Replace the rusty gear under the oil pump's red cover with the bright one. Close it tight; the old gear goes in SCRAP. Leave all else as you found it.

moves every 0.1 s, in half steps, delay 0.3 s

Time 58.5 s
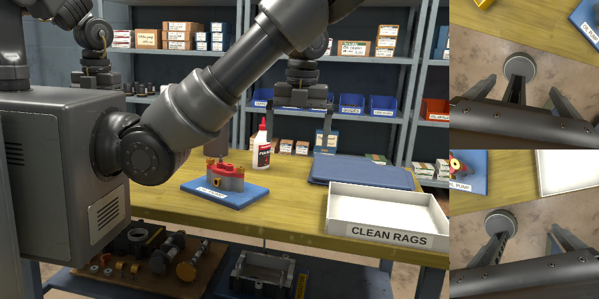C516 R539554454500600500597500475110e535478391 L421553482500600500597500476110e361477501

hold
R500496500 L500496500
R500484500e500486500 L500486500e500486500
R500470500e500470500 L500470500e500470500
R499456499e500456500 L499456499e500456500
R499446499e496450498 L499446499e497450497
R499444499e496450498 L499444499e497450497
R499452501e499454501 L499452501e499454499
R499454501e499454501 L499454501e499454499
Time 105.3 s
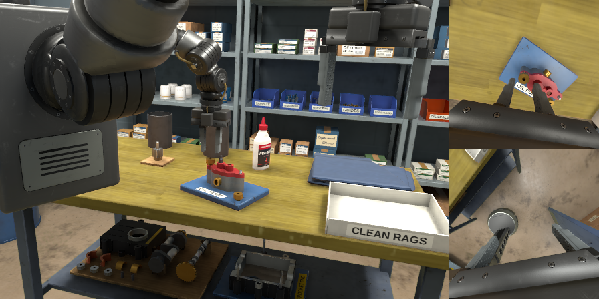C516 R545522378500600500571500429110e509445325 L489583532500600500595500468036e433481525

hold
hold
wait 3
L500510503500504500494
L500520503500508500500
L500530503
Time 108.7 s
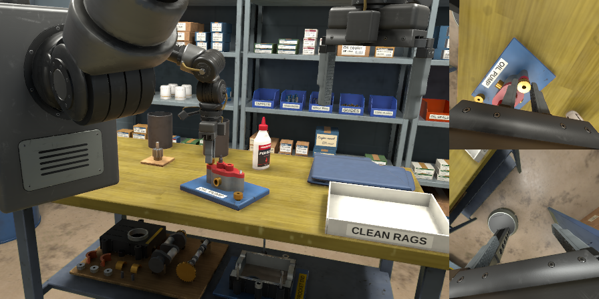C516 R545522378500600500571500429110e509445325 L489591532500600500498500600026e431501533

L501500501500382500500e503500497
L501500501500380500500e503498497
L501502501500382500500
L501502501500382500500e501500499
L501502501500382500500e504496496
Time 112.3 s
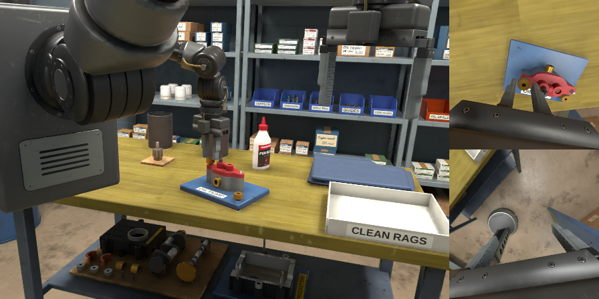C516 R545522378500600500571500429110e509445325 L489588532500600500565500424030e431499533

L500500500500622500500
L499500501500624500500
L499500501500624500500
L500498500500620500500e506488492
L500500500500622500500e503498497
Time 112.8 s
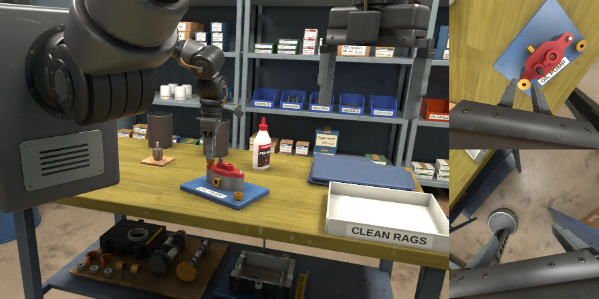C516 R545522378500600500571500429110e509445325 L489588532500600500475500403030e432494531

L500500500500622500500e501500499
L500500500500622500500e501500499
L500498500500622500500e501500499
L500498500500622500500e500500500
L500500500500622500500
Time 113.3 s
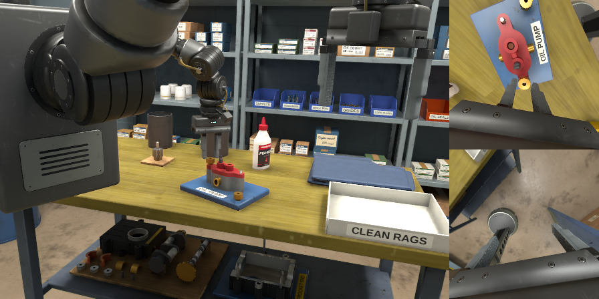C516 R545522378500600500571500429110e509445325 L489588532500600500401500486030e432492530

L500500500500622500500e500500500
L499500501500622500500e497500503
L499502501500622500500e499500501
L500500500500624500500e500500500
L500500500500624500500e499502501
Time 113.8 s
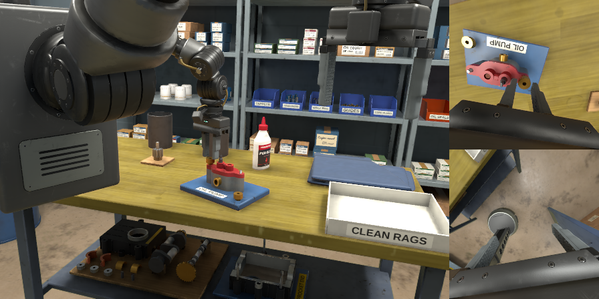C516 R545522378500600500571500429110e509445325 L489588532500600500439500579030e433491530

L500500500500622500500e497502503
L500498500500622500500e500498500
L500498500500622500500e499500501
L500500500500622500500e499500501
L499502501499622501500
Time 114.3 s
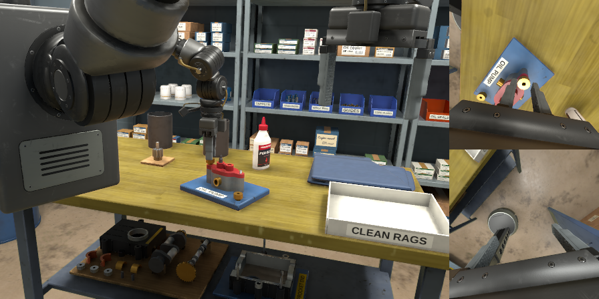C516 R545522378500600500571500429110e509445325 L489588532500600501540499592030e432491530

L500500500499624501500e503486492
L500500500500622500500
L499504499500618500500
L499510499500592500500
L499516499500560500500
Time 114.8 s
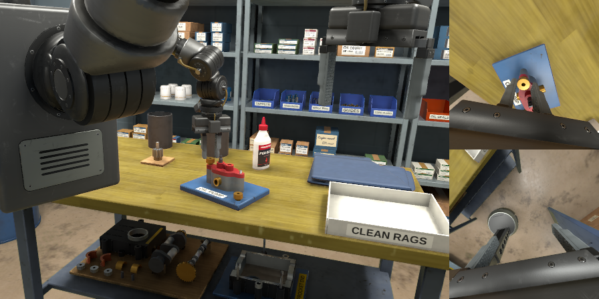C516 R545522378500600500571500429110e509445325 L489588532500600500598500520030e433490529

L499514501500530500500
hold
hold
hold
hold
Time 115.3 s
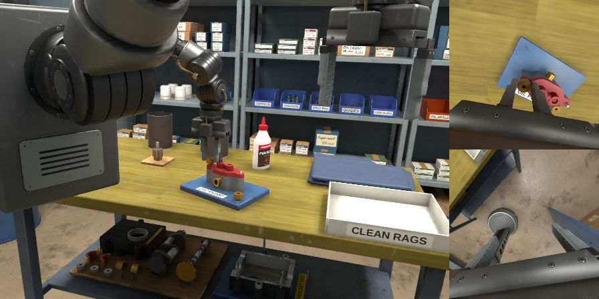C516 R545522378500600500571500429110e509445325 L489591532500600500592500462030e434488526

L500498500500500500470
hold
hold
hold
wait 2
L500500500500484500500
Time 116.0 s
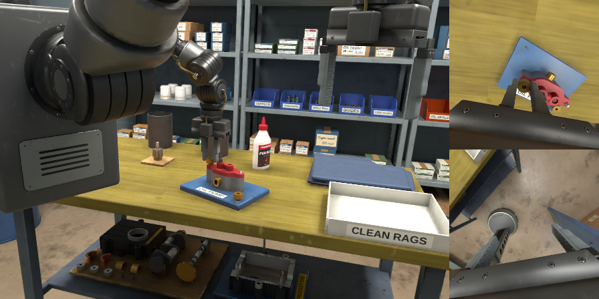C516 R545522378500600500571500429110e509445325 L489591532500600500592500462026e434488526

L500500500500456500500
L500500500500424500500
L500500500500400500500
L500500500500386500500
L500500500500384500500
L500500500500382500500
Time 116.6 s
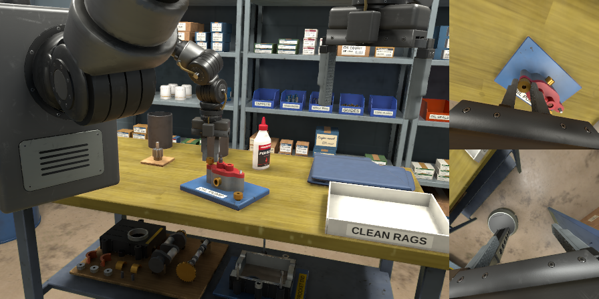C516 R545522378500600500571500429110e509445325 L489591532500600500599500488026e434489527

L500500500500382500500
L500500500500380500500
L501500501500384500500
L501502501500384500500
L501502501500382500500e497516506
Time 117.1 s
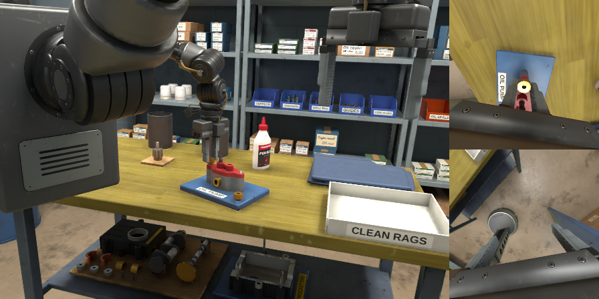C516 R545522378500600500571500429110e509445325 L489591532500600500554500584026e432498532

L501502501500380500500e499504501
L501502501500382500500e501498499
L501502501500382500500e501498499
L501502501500384500500
L501502501501382501500e501502499
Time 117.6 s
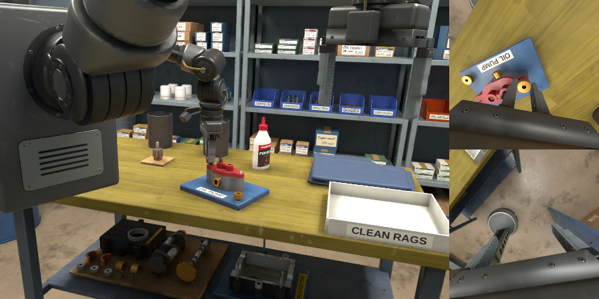C516 R545522377500600500571500429110e509445325 L489591532500600500466500594026e431501533

L501502501501384501500e501500499
L501502501500382500500e503498497
L501502501500382500500e501500499
L500502503501382501500e501500499
L500502503500382500500e501498499
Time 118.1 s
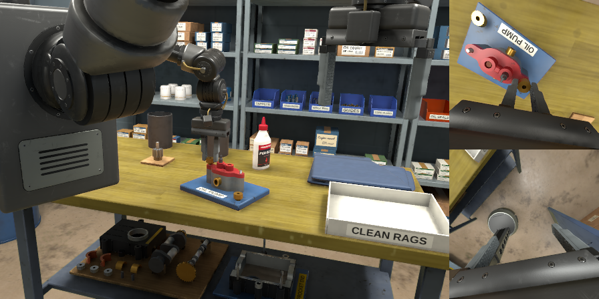C516 R545522377500600500571500429110e509445325 L489591532500600500401500510026e431501533

L500502503500382500500
L500502503500382500500e501500499
L499502501499382501500e501498499
L499502501499384501500e503498497
L500502500500382500500e501500499
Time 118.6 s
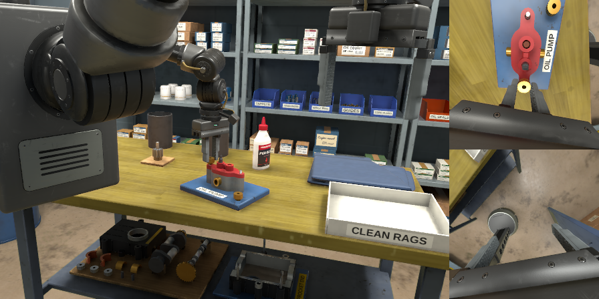C516 R545522377500600500571500429110e509445325 L489591532500600500440500420026e431502534

L500502500500382500500e500502500
L500502500499382501500e501500499
L500502500500382500500
L500502500500390500500
L500502500499404499500
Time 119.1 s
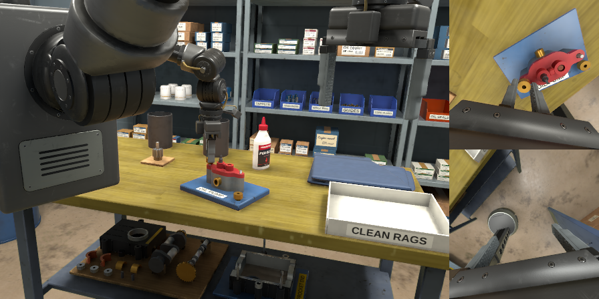C516 R545522378500600500571500429110e509445325 L489590532500600500537500407026e431501533

L500504500499434499500
L500504500500468500500
hold
hold
hold
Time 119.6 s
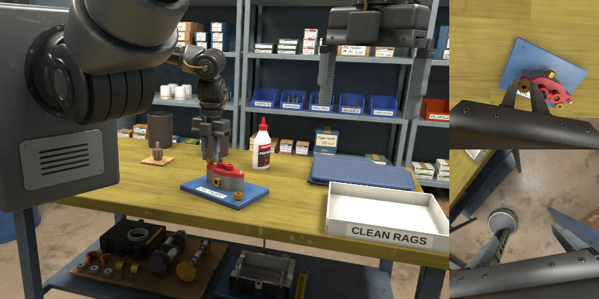C516 R545522378500600500571500429110e509445325 L489590532500600500591500458026e431505534

L500504500500500500510
L500504500500500500504
hold
hold
L500494500499510499500
L500484500499526499500e499476499
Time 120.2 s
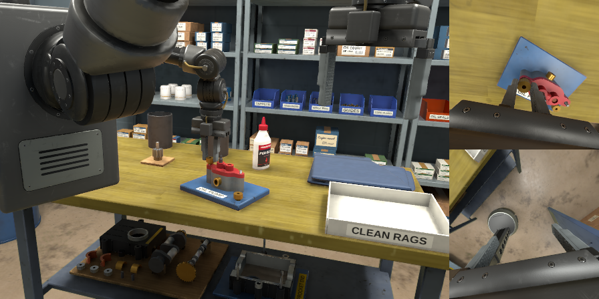C516 R545522378500600500571500429110e509445325 L489591532500600500593500462030e431506534

L500480500500554500500e499462496
L499486499500588500500
L499494499500612500500
L500498500500622500500
L500500500500624500500
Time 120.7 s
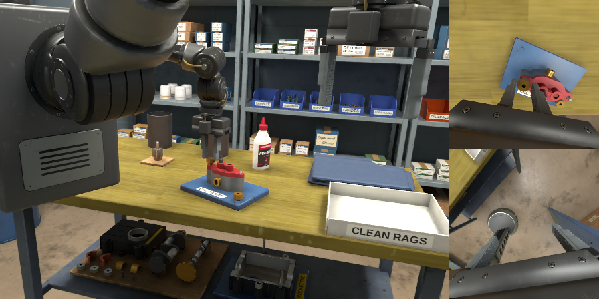C516 R545522378500600500571500429110e509445325 L489589532500600500584500446030e431502534

L500498500500622500500
L500500500500622500500
L500498500500622500500
L499500501500622500500
L499500501500624500500
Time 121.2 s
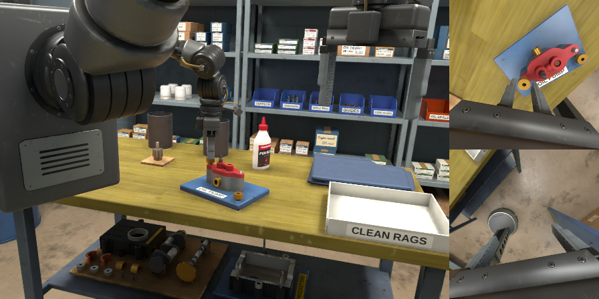C516 R545522378500600500571500429110e509445325 L489588532500600500497500400030e431496532

L500500500500624500500e502486493
L500500500500624500500e500496497
L500498500500622500500e499502501
L499500501500622500500e497502503
L500500500500622500500e499500501
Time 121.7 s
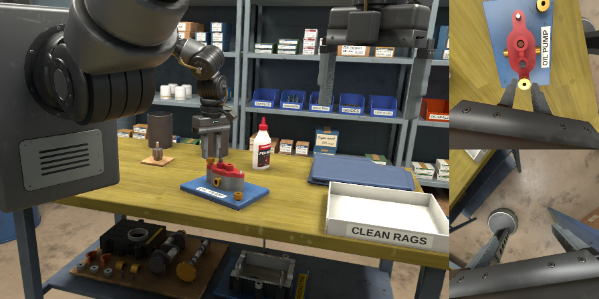C516 R545522378500600500571500429110e509445325 L489588532500600500411500454030e433491529

L500500500500622500500e499500501
L500498500500624500500e499500501
L500500500500624500500
L500500500500624500500e500500500
L500500500499622499500e497500503
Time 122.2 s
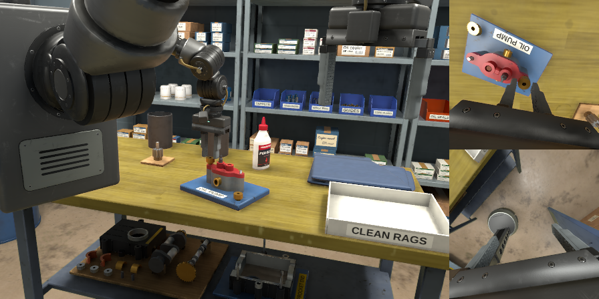C516 R545522378500600500571500429110e509445325 L489588532499600500416499555030e433491529

L499502501499622499500e496500504
L499500501500622500500e501498499
L499498501500622500500e500500500
L499500499500622500500e500506503
L500500500500624500500e499502501
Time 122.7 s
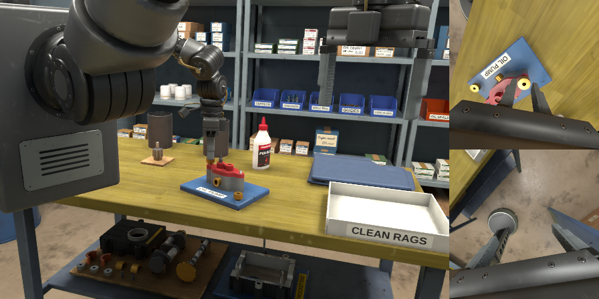C516 R545522378500600500571500429110e509445325 L489588532500600500508500600030e432491530

L500500500500624500500e501500499
L500500500500622500500
L500502500500622500500
L499506499500608500500
L499514499500576500500
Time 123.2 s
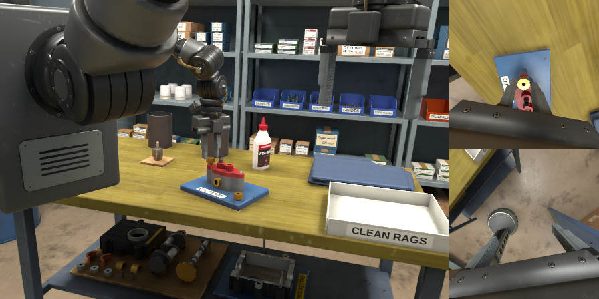C516 R545522378500600500571500429110e509445325 L489588532500600500591500541030e432491530

L499516499500544500500
L500510500500518500500
hold
hold
hold
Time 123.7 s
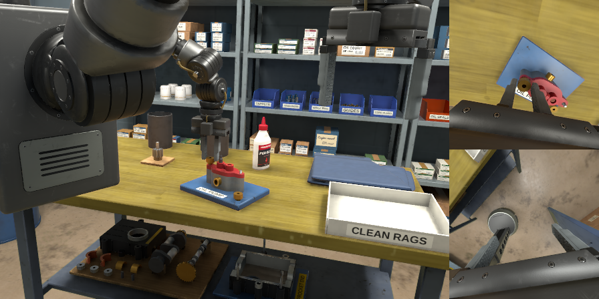C516 R545522378500600500571500429110e509445325 L489590532500600500593500463030e434488527

L500498500500500500470
hold
hold
hold
L500500500500494500500
L500500500500470500500
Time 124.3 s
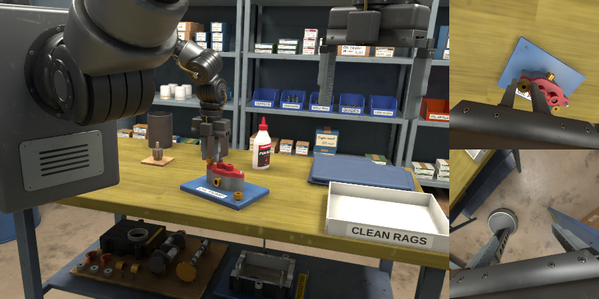C516 R545522378500600500571500429110e509445325 L489590532500600500593500463026e434488527

L500500500500440500500
L500500500500412500500
L500500500500394500500
L500500500500386500500
L500500500500382500500
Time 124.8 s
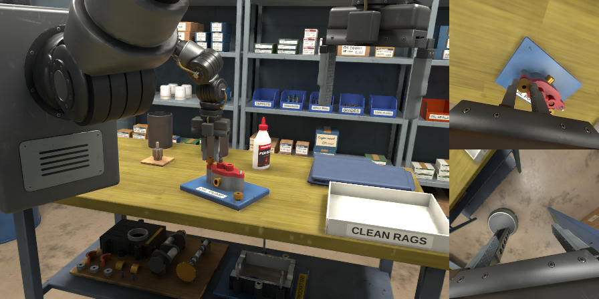C516 R545522378500600500571500429110e509445325 L489590532500600500598500482026e434489528

L500500500500380500500
L500500500500384500500
L500502500500384500500
L501502501500382500500
L501502501500382500500e498514504
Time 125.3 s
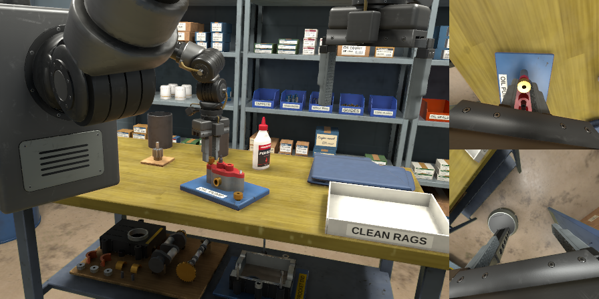C516 R545522378500600500571500429110e509445325 L489590532500600500570500572026e432496531

L501502501500382500500
L501502501500382500500e500500500
L501502501500380500500e501498499
L501502501500382500500e503496497
L501502501500382500500e501498499
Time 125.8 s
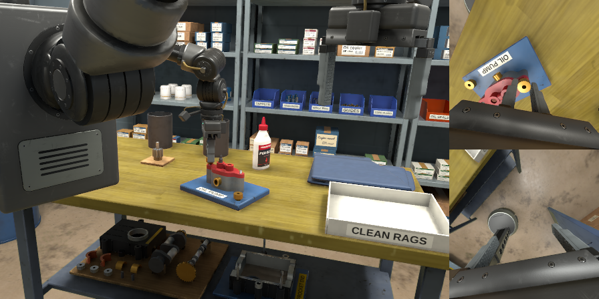C516 R545522377500600500571500429110e509445325 L489590532500600500476500597026e431501533

L501502501500382500500e501500499
L501502501500382500500e500502500
L501502501500382500500e500500500
L501502501500382500500e500500500
L501502501500382500500e501500499
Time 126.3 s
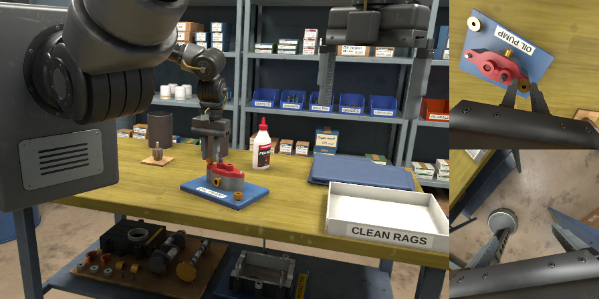C516 R545522377500600500571500429110e509445325 L489590532500600500404500530026e431501533

L501502501500382500500e501500499
L501502501500382500500e500500500
L500502500500382500500e500500500
L500502500500382500500e499502501
L500502500500382500500e500500500
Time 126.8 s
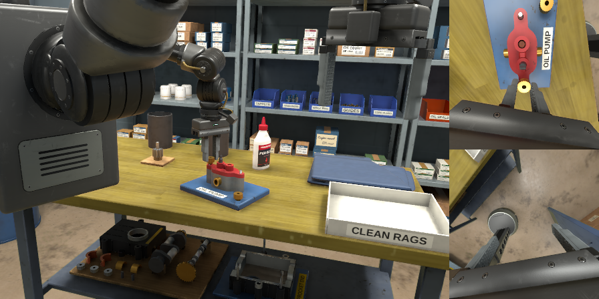C516 R545522377500600500571500429110e509445325 L489590532500600500425500434026e431501533

L500502500500384500500e500500500
L500502500500382500500e499502501
L500502500500380500500
L500502500500386500500
L500504500500400500500
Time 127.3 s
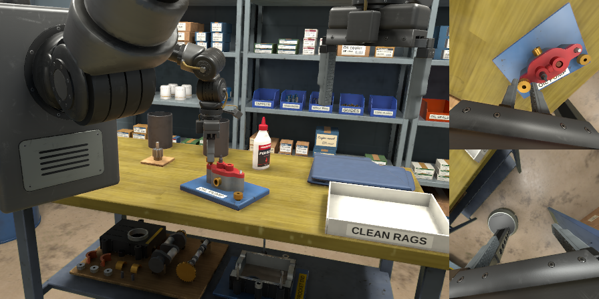C516 R545522378500600500571500429110e509445325 L489590532500600500528500404026e431501533

L500504500500416500500
L500504500500450500500
L500504500500480500500
hold
hold
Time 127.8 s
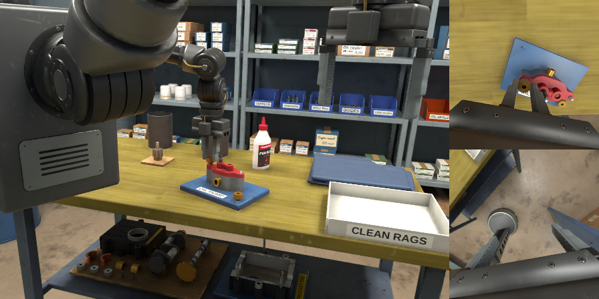C516 R545522378500600500571500429110e509445325 L489590532500600500591500459026e431506534

L500504500500502500510
L500504500500502500504
hold
hold
L500498500500500500500
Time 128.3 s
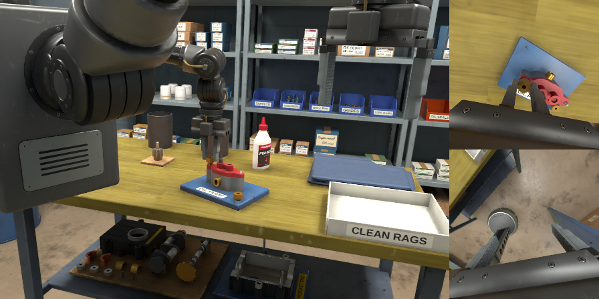C516 R545522378500600500571500429110e509445325 L489590532500600500593500462027e431506534

hold
L500496500500502500500
L500490500500518500500e497482500
L500482500500538500500e502472496
L500484500500572500500e497464497
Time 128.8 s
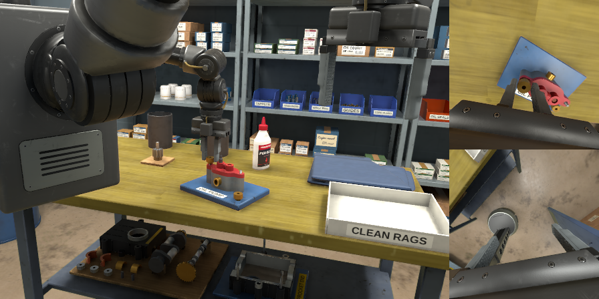C516 R545522378500600500571500429110e509445325 L489590532500600500592500462030e431506534

L500490500500600500500
L497498500500618500500
L500498500499624501500
L500500500499624501500
L500500500500622500500
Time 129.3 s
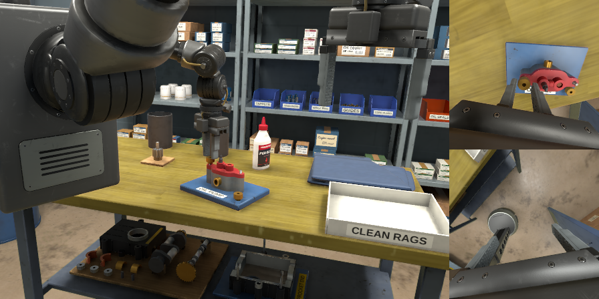C516 R545522378500600500571500429110e509445325 L489588532500600500550500413030e431499533

L500500500500622500500
L500498500500622500500
L500498500500624500500
L499500501499622499500
L499500499500622500500e500484494
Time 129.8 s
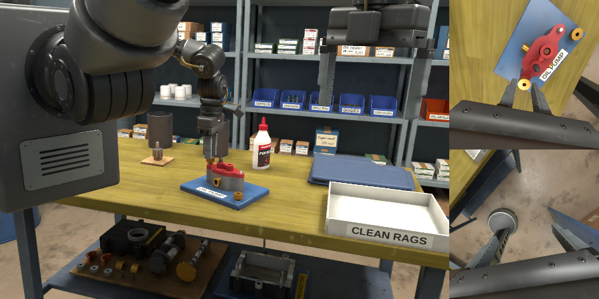C516 R545522378500600500571500429110e509445325 L489588532500600500457500410030e432495531

L499500501500624500500e499494499
L500500500500622500500e500500500
L499500501500622500500e497502503
L500500500500622500500e499502501
L500500500500622500500e499502501
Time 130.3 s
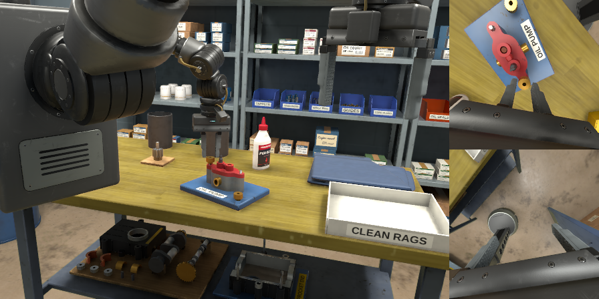C516 R545522378500600500571500429110e509445325 L489587532500600500400500495030e432490529

L500500500500620500500e500500500
L500500500500622500500e500500500
L500500500500624500500e500500500
L500498500500622500500e499500501
L500498500500622500500
